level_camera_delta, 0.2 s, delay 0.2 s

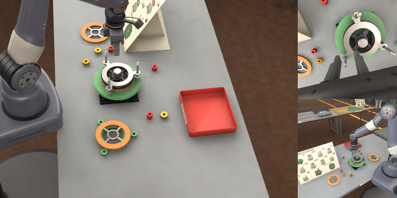R -58 1307 1323, 1 100 -1, 15 -1 -99, 31. Base. Camera 2277, 4 77 64, 100 -5 0

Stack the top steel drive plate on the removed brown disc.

R501513501501500500500 B500500500
